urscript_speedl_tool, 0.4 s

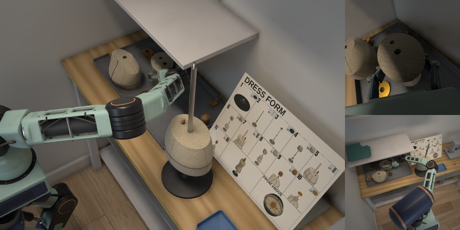R -17 1109 1189, -16 61 77, 98 0 21, 94. Base. Camera 1168, 1 75 66, 100 -1 0

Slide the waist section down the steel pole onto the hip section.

speedl(in_tool([-0.029, -0.052, -0.092, -0.12, -0.03, 0.10]), a=5)
rq_move(99)
set_base([0.000, 0.000, 0.000])
